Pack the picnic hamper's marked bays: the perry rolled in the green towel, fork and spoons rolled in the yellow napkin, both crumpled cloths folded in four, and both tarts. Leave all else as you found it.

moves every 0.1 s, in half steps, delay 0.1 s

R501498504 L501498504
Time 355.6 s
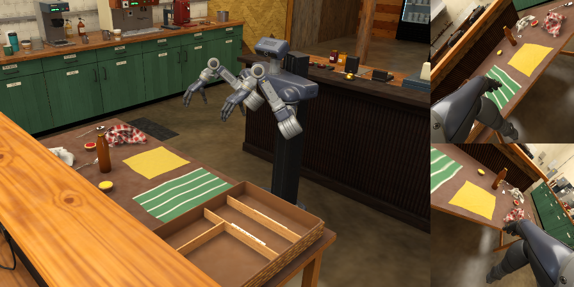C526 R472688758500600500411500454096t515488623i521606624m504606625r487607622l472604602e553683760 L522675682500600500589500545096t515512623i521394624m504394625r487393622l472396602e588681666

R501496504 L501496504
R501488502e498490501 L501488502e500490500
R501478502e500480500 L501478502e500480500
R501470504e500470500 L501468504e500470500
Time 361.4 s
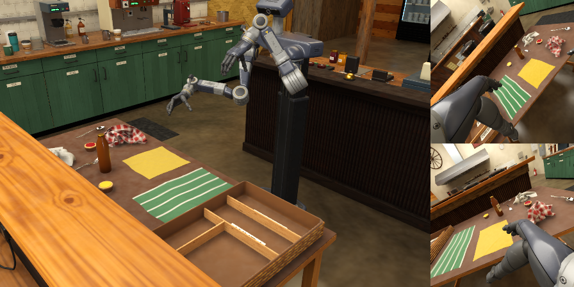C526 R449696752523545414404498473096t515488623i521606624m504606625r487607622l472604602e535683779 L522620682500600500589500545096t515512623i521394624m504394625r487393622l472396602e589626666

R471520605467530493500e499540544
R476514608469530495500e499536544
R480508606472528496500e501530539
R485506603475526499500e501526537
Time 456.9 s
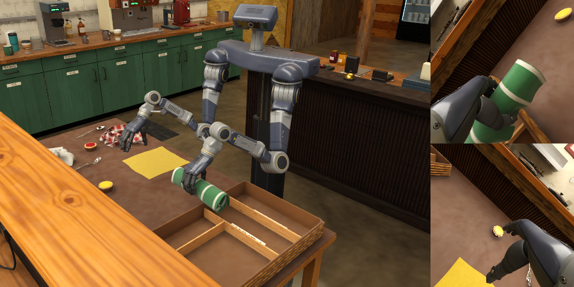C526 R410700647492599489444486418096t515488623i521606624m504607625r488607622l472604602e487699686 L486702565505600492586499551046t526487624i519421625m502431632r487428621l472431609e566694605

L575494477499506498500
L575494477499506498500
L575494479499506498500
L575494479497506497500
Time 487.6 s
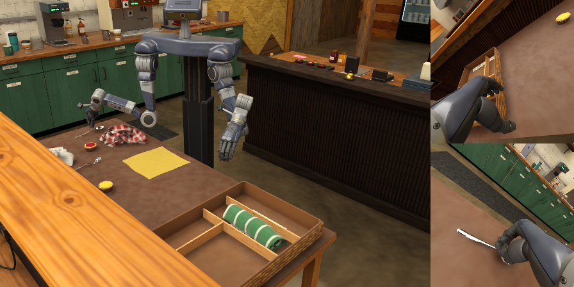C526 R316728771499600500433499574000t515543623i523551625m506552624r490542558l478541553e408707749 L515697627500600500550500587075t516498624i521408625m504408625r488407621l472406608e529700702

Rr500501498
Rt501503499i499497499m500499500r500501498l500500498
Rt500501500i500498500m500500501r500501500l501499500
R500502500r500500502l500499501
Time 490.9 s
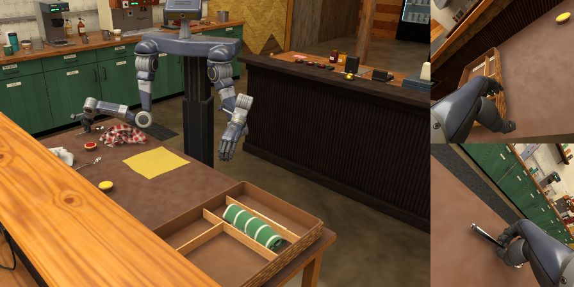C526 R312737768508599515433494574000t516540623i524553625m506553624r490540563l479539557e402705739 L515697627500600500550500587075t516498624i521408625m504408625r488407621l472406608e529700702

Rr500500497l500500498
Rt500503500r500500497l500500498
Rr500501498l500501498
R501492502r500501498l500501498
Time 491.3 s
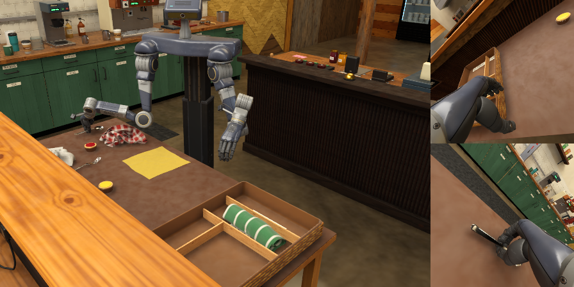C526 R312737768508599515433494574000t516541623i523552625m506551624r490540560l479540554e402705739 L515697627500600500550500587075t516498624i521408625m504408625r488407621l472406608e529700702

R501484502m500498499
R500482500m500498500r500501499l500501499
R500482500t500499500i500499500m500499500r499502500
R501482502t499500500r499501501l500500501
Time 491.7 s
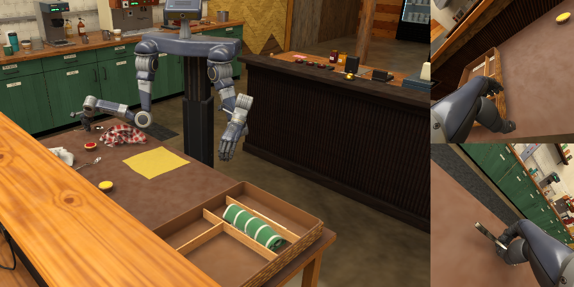C526 R311733768508599515433494574000t516541623i523552625m506551625r490541558l478541552e402704738 L515697627500600500550500587075t516498624i521408625m504408625r488407621l472406608e529700702

R501482502
Rt500501500r500500501l501499502
R501496502i500499500r500500501
hold
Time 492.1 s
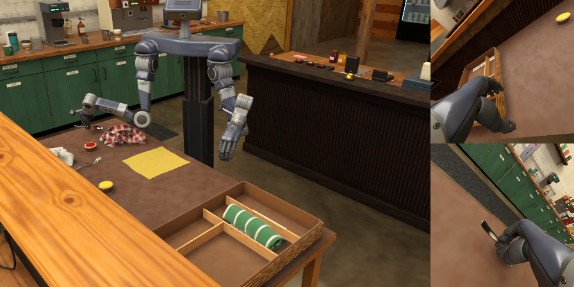C526 R311731768508599515433494574000t515540624i523551625m506551625r490542560l479540554e401704737 L515697627500600500550500587075t516498624i521408625m504408625r488407621l472406608e529700702

hold
R501508502i500498500m500499500
R501516502
R501518502t500502499
R501518502m500498499
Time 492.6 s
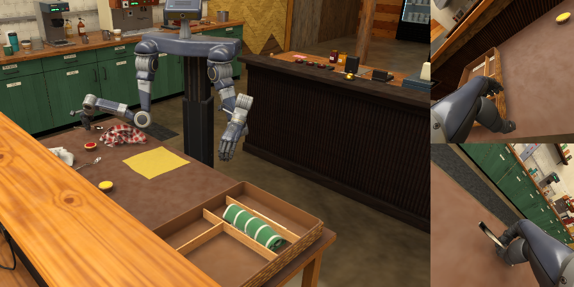C526 R312732768508599515433494574000t515540624i524551626m506550625r490542560l479540555e401704738 L515697627500600500550500587075t516498624i521408625m504408625r488407621l472406608e529700702

R501518502
R501516502
R501508502
R501502502
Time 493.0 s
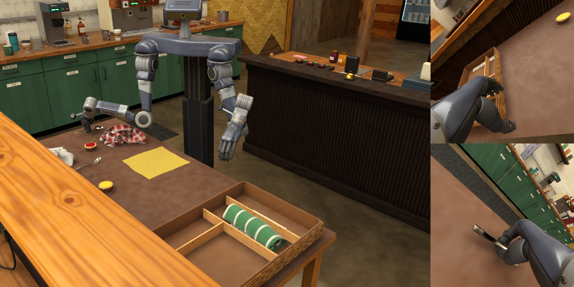C526 R312736768508599515433494574000t515540623i524550626m507550625r490542560l479540555e402705740 L515697627500600500550500587075t516498624i521408625m504408625r488407621l472406608e529700702

hold
hold
Rt500501500i500500499m500501500r500500501l500500501
Rt500495501i501508501m500508501r500500502l500500502
Rt500489501i500511500m501515501r500500503
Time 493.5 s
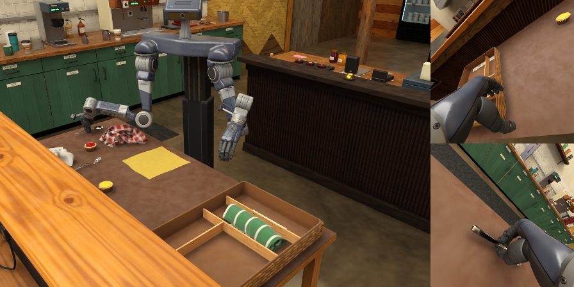C526 R312737768508599515433494574000t515540623i524551625m507551625r490541561l479540555e402705740 L515697627500600500550500587075t516498624i521408625m504408625r488407621l472406608e529700702

Rt500487501i501514501m500515501l500500502
Ri501513499r500500502
Rt500494500i500507500m499504500r500500502l500500502
Rt500495500
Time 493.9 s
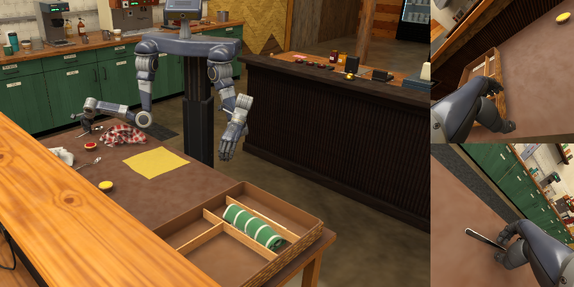C526 R312737768508599515433494574023t515528624i525566625m507567626r490541564l478540557e402705740 L515697627500600500550500587075t516498624i521408625m504408625r488407621l472406608e529700702

Ri499500500r500499501
Rr500499501l501499501
hold
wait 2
R501494502497500503500
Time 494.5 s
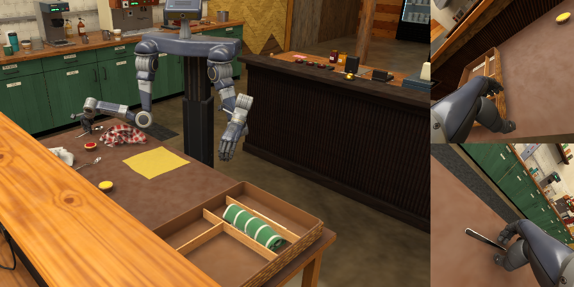C526 R312737768508599515433494574027t515525624i524567625m506567626r490540566l479539559e402705740 L515697627500600500550500587075t516498624i521408625m504408625r488407621l472406608e529700702

R501480504490500509500t500499501
R504470505485498513500t500501500
R506466505484498515500t500502500
R504466507486500515500
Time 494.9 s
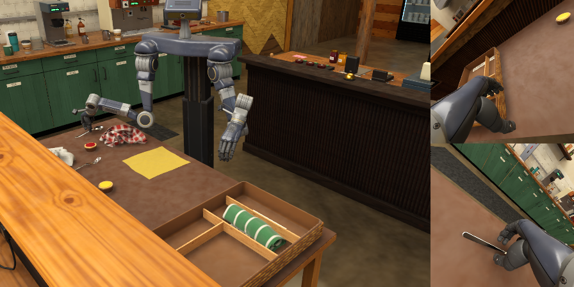C526 R312731768499600505432495574027t515525624i524567625m506567626r490540566l479539559e405706744 L515697627500600500550500587075t516498624i521408625m504408625r488407621l472406608e529700702

R504468505486500515500
R503476503486500510500
hold
hold
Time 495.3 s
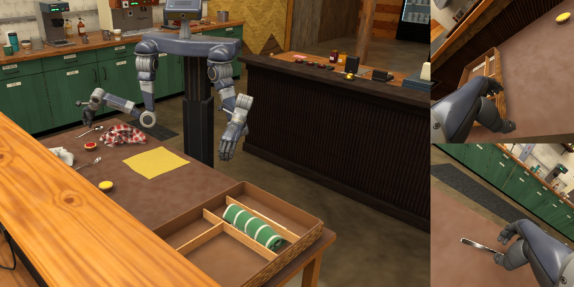C526 R312726768491600497433497574026t515526624i524567625m506567626r490540566l479539559e407707747 L515697627500600500550500587075t516498624i521408625m504408625r488407621l472406608e529700702

hold
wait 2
R501502504
hold
hold
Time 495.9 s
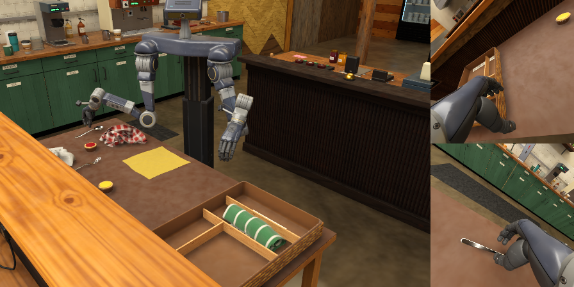C526 R312726768491600497433497574026t515526624i524567625m506567626r490540566l479539559e407707747 L515697627500600500550500587075t516498624i521408625m504408625r488407621l472406608e529700702

hold
Rt500499500i500502501
Rt500491502i500511503m500506501r500500504l500499501
Rt500478502i499525502m500519502r499501525l501498514
Rt500468499i498528499m499526502r497526550l499510538
Rt500472497i497525496m498527500r497559549l494541546
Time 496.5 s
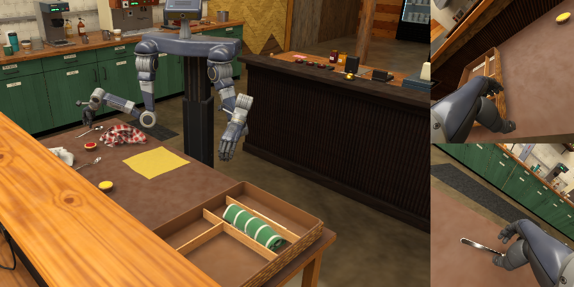C526 R312726768491600497433497574057t515511627i523586628m506580627r489539583l480536569e407707747 L515697627500600500550500587075t516498624i521408625m504408625r488407621l472406608e529700702

Rm498521498r499558527l492562527
Rt500493498i499507498r500534506l495550505
Rm500506498r501515498l499525494
Rm500502499r500509498l500510495
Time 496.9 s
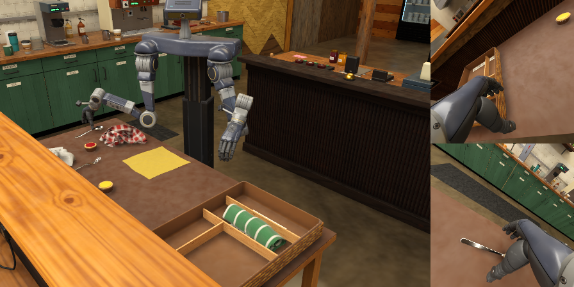C526 R312726768491600497433497574096t515489623i521605624m504604626r488598623l472595607e407707747 L515697627500600500550500587075t516498624i521408625m504408625r488407621l472406608e529700702

hold
hold
hold
hold
hold
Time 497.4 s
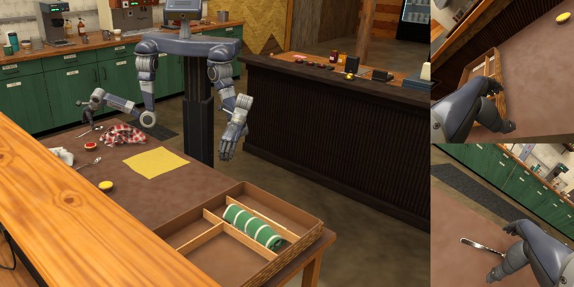C526 R312726768491600497433497574096t515488623i521606624m504606625r488607621l472604602e407707747 L515697627500600500550500587075t516498624i521408625m504408625r488407621l472406608e529700702

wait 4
R499502502500498500500t500504501i500497501m500498500r500498500l500499501
R499506502500496500500t500515501i500486501m500490500r500489500l500493504
R501506502500494500500t500516501i500485501m500488500r500488500l500492504
R501506502501494502500t500513500i500488500m500488500r500488500l501492504
R499506502501496502500t500512500i500489500m500488500r500488500l501492503
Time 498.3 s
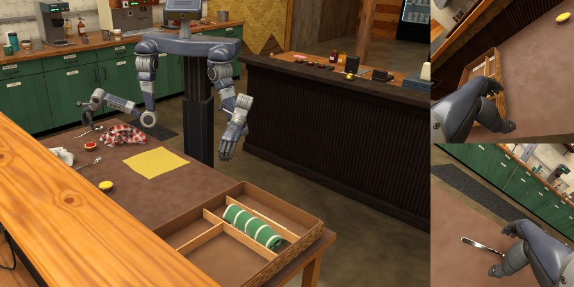C526 R312727768492600497431497572079t515501624i521593626m504598625r488597621l472598606e408707749 L515697627500600500550500587075t516498624i521408625m504408625r488407621l472406608e529700702

R499506502500496500500t500513500i500488500m500488500r500488500l500492503
R501506502500496500500t500513500i500489500m500488500r500488500l500491502
R501506502500496500500t500511500i500488500m500488500r500488500l500486501
R501506502498494501500t500509500i500488500m500488500r500488500
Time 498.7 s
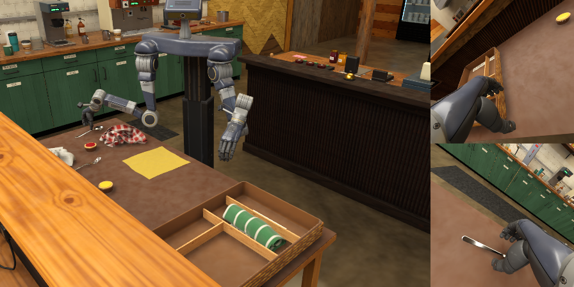C526 R312729768491600497428496570049t515516624i521579625m504582625r488582621l472588609e409708752 L515697627500600500550500587075t516498624i521408625m504408625r488407621l472406608e529700702

R501506502t500507500i500494500m500489500r500489500l500491499
R499506502500496500500t500502500i500496500m500495500r500495500l500492500
R499506502500494500500t500499500m499500500r500497500l500495500
R501506502t501506498i500495499m500499499l500496500
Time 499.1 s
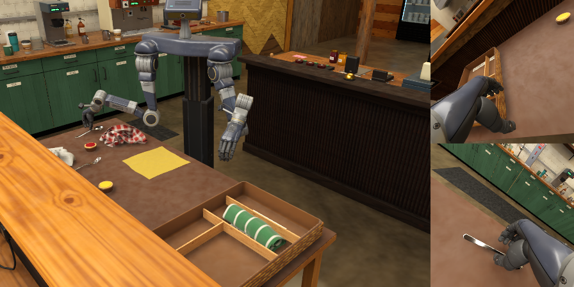C526 R312730768491600496426496567029t515525624i521569626m504569625r488569622l472573609e410708755 L515697627500600500550500587075t516498624i521408625m504408625r488407621l472406608e529700702

R501506502500496500500t500502500i500499500m500498500
R501508502t500505499i500497499l500499500
R501510502t501510498i500495499m500497500
R501512502t500498500i500502500m500499500
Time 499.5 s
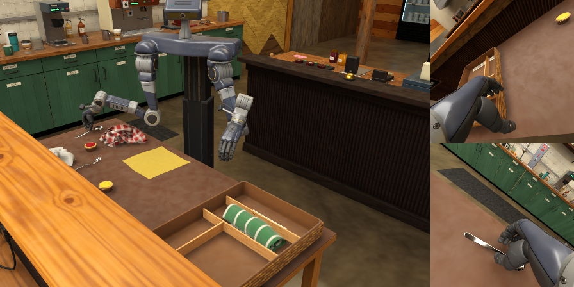C526 R312732768491600496424496565024t515528624i521565625m504568625r488568622l472570609e410708759 L515697627500600500550500587075t516498624i521408625m504408625r488407621l472406608e529700702

R501512502
R501512502
R501512502
R501510502t500499501
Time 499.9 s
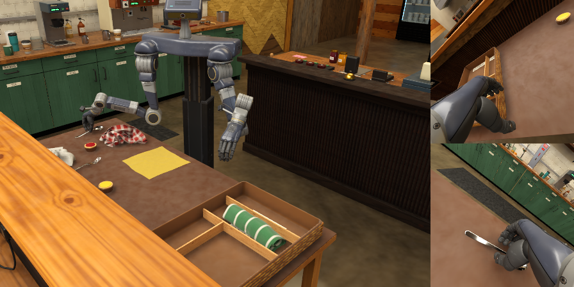C526 R312735768491600496424496565025t515527624i521567625m504567625r488568622l472570609e411708762 L515697627500600500550500587075t516498624i521408625m504408625r488407621l472406608e529700702

R501506502
R501506502
R501506502
hold
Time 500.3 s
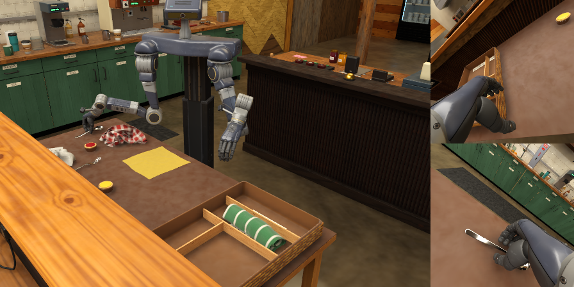C526 R312737769491600496424496565026t515526625i521567625m504567625r488568622l472570609e412708765 L515697627500600500550500587075t516498624i521408625m504408625r488407621l472406608e529700702

hold
Rt500506500i500496500m500495500r500495500l500495500
hold
Rt500506500i500496500m500495500r500495500l500495500
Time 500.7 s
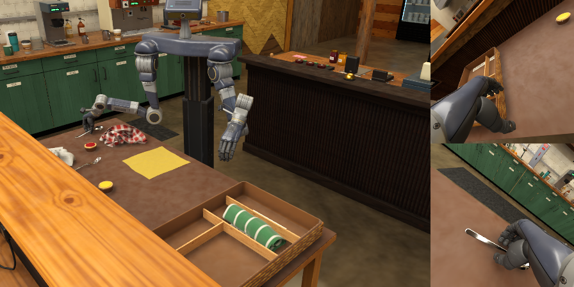C526 R312737768491600496424496565022t515528625i521565625m504564625r488565622l472567609e412708765 L515697627500600500550500587075t516498624i521408625m504408625r488407621l472406608e529700702

Rt500506500i500496500m500495500r500495500l500494500
R499502502t500506499i500496500m500495500r500495500l500494500
Rt500506499i500496500m500495500r500495500l500494500
Rt500506500i500496500m500495500r500495500l500494500
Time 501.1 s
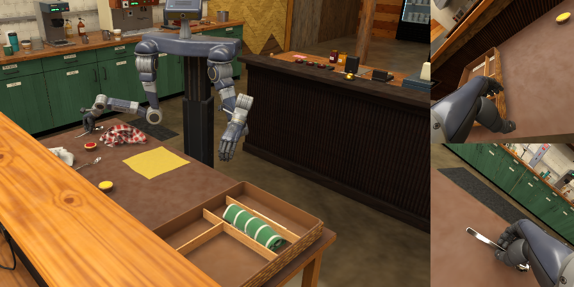C526 R312737768491600496424496565009t515534625i521560625m504558625r488559622l472560610e412708765 L515697627500600500550500587075t516498624i521408625m504408625r488407621l472406608e529700702

Ri500496500m500495500r500495500l501494500
Rt499500500i500495500m500495500r500495500
R500502500t500504498i500498499m500500499r500496500l500499500
Rt501511496i500495498m500500499l500499500
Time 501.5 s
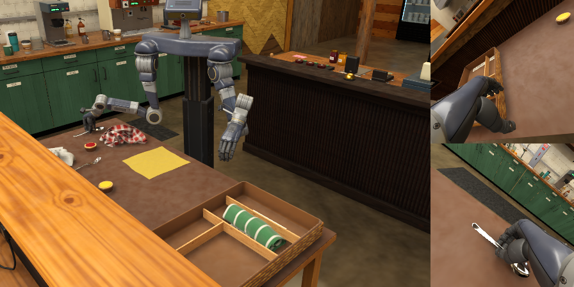C526 R312737769491600496424496565002t515537625i521557626m504552625r488553622l473554610e412708765 L515697627500600500550500587075t516498624i521408625m504408625r488407621l472406608e529700702

Rt502518493i500492496m500499498
Rl500498499
Rm500498499
hold
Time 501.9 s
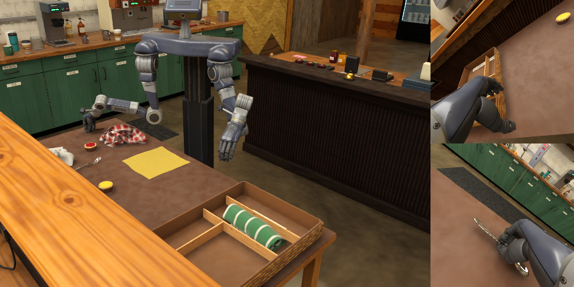C526 R312737768491600496424496565000t516546622i521555624m504552624r488551622l472553609e412708765 L515697627500600500550500587075t516498624i521408625m504408625r488407621l472406608e529700702

hold
Rt499495503i500500501m500500502
Rt499496503i500498501m500499502
R501498502t499498502
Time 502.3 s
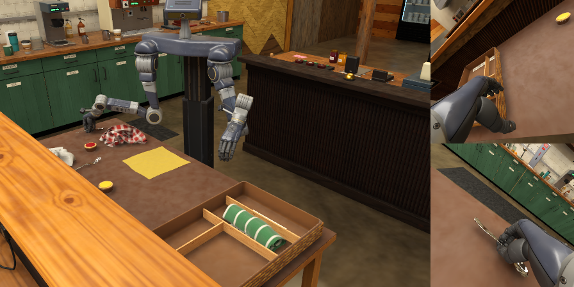C526 R312737768491600496424496565000t516544623i522556625m504551625r488551622l472552609e412708765 L515697627500600500550500587075t516498624i521408625m504408625r488407621l472406608e529700702

Ri499495500
Rt500504498i499497499m500499499r500496500l500497500
Rt501511495i499495497m500497498
Rt502517493i499492496m500496498
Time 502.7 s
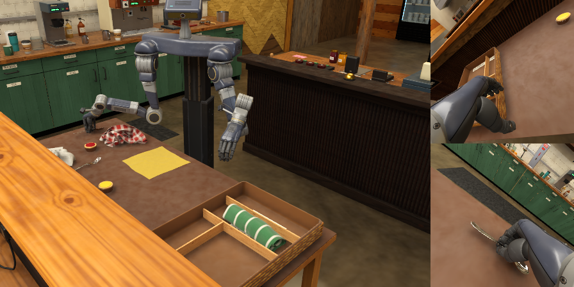C526 R312737768491600496424496565000t515543624i521554626m504550625r488549622l472551609e412708764 L515697627500600500550500587075t516498624i521408625m504408625r488407621l472406608e529700702

R501498502t502515494
R501492502
R501484502
R501480502
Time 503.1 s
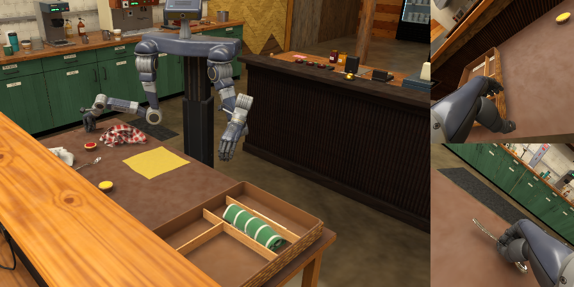C526 R312736768491600496424496565000t515546623i520554625m504550625r488548622l472549609e411708764 L515697627500600500550500587075t516498624i521408625m504408625r488407621l472406608e529700702

R501482502
R501482502
R501482502e494498466
Re496498472
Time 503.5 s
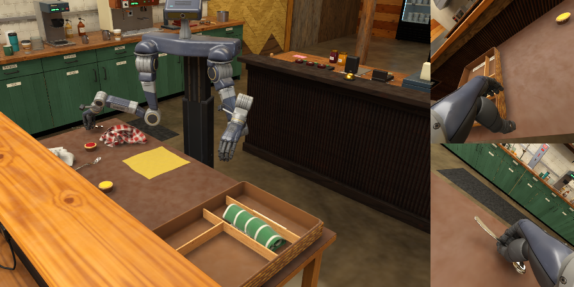C526 R312732768491600496424496565000t515546623i520554625m504550625r488548622l472549609e411708759 L515697627500600500550500587075t516498624i521408625m504408625r488407621l472406608e529700702

R500496500
hold
hold
R501492502
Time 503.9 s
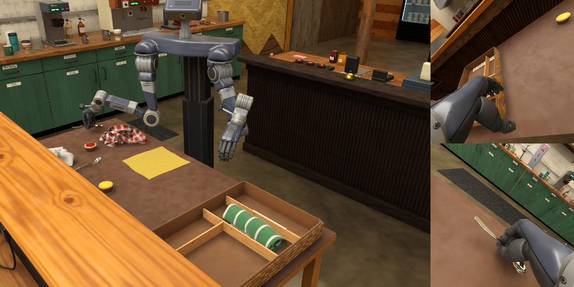C526 R312731768491600496424496565000t515546623i520554625m504550625r488548622l472549609e410708755 L515697627500600500550500587075t516498624i521408625m504408625r488407621l472406608e529700702

R502482501
R502478501
R502480499
R502480499
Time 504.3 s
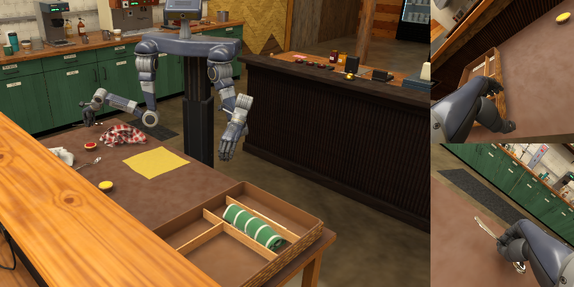C526 R312727768491600496424496565000t515546623i520554625m504550625r488548622l472549609e409708752 L515697627500600500550500587075t516498624i521408625m504408625r488407621l472406608e529700702

R502480501
R502480501
R501480502
R500488500
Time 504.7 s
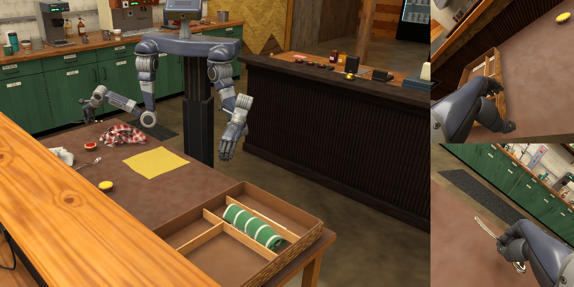C526 R312723768491600496424496565000t515546623i520554625m504550625r488548622l472549609e408707748 L515697627500600500550500587075t516498624i521408625m504408625r488407621l472406608e529700702

hold
hold
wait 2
R502498501
R506498498500498500500
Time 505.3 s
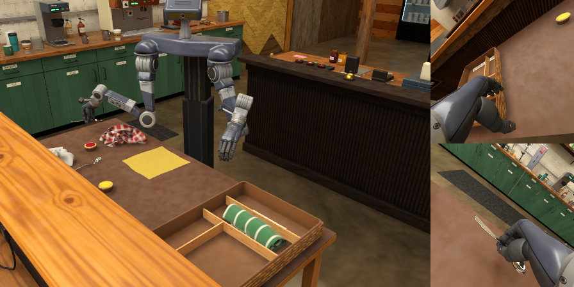C526 R312722768491600496424496565000t515546623i520554625m504550625r488548622l472549609e407707746 L515697627500600500550500587075t516498624i521408625m504408625r488407621l472406608e529700702

R509498495500494500500
R512496492500492500500
R517492488499492498500
R523492485499490498500
